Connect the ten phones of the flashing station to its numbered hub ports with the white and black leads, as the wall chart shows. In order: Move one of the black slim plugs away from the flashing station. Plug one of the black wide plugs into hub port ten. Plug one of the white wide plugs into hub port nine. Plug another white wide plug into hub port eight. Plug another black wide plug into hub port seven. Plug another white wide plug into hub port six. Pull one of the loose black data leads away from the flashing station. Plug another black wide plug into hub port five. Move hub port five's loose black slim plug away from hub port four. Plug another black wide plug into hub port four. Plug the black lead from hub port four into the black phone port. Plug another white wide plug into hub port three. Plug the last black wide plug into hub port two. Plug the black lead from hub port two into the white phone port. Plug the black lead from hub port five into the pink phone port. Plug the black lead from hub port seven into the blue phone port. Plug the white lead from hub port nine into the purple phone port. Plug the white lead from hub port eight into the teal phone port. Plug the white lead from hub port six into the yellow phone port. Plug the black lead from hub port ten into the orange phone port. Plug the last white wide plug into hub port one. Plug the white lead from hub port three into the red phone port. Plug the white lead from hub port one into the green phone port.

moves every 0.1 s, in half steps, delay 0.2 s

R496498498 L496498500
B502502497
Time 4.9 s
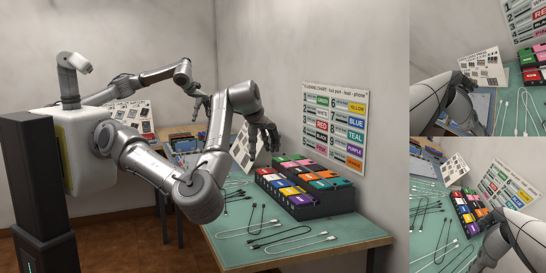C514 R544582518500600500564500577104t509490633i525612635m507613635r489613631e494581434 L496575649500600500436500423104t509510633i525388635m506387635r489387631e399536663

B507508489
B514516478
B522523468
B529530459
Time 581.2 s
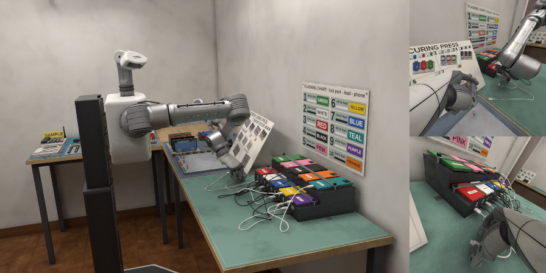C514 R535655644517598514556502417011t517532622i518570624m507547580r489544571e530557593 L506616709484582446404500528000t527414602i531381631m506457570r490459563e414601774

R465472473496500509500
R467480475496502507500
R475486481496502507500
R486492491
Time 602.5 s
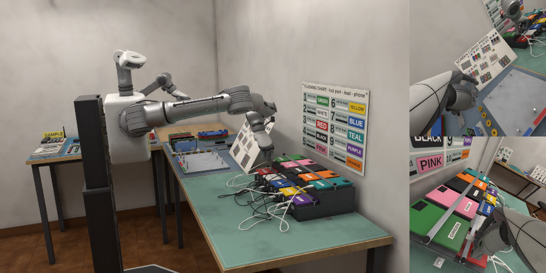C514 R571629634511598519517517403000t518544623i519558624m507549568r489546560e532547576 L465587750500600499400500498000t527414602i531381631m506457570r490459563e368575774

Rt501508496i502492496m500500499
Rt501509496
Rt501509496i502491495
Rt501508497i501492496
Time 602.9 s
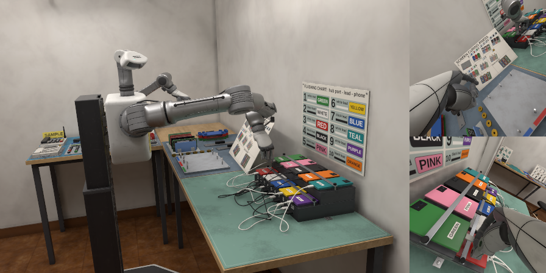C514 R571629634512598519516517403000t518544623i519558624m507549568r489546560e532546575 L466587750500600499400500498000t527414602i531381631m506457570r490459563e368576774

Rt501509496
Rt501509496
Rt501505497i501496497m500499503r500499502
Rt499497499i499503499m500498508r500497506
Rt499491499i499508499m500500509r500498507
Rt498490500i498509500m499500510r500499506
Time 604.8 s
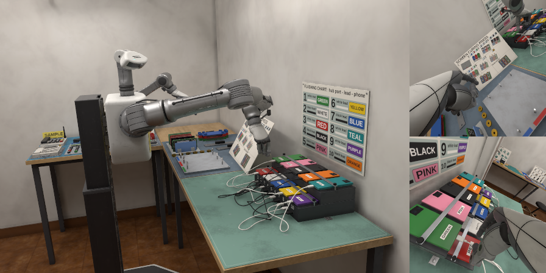C514 R565619633512597519517517403007t517534622i518567624m506547580r489544571e531540572 L465587750500600499400500498000t527414602i531381631m506457570r490459563e368576774

R381468432486494501500
R385470433485494499500e479444474
R397474436486494501500e478440485
R423480450488496503500e484460492
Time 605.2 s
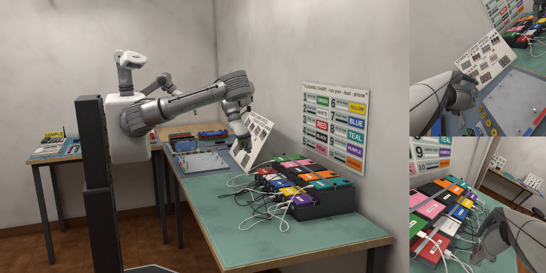C514 R541611619513598512521509403007t517534622i518567624m506547580r489544571e528531561 L465587750500600499400500498000t527414602i531381631m506457570r490459563e368576774

R451488468492498502500
R475494483
hold
hold
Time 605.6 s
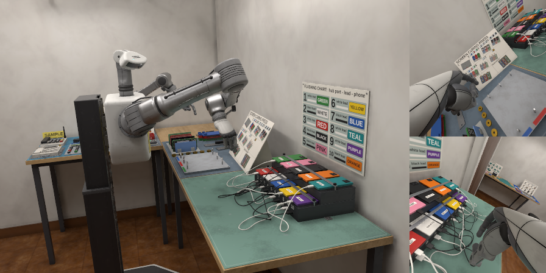C514 R526608611514599507525503403007t517534622i518567624m506547580r489544571e524522558 L465587750500600499400500498000t527414602i531381631m506457570r490459563e368576774

hold
hold
hold
hold
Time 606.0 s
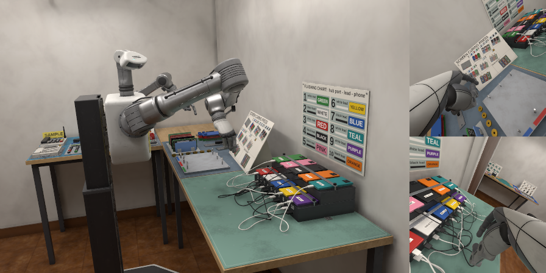C514 R526607610513599506524503403007t517534622i518567624m506547580r489544571e524522558 L465587750500600499400500498000t527414602i531381631m506457570r490459563e368576774

hold
hold
hold
hold
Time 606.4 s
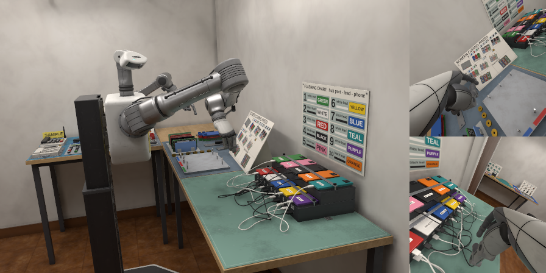C514 R526607610513599506524503403007t517534622i518567624m506547580r489544571e524522558 L465587750500600499400500498000t527414602i531381631m506457570r490459563e368576774

hold
hold
hold
hold
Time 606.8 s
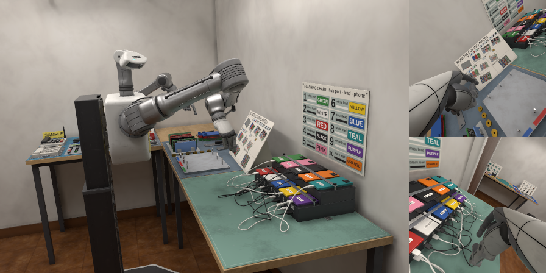C514 R526607610513599506524503403007t517534622i518567624m506547580r489544571e524522558 L465587750500600499400500498000t527414602i531381631m506457570r490459563e368576774

done
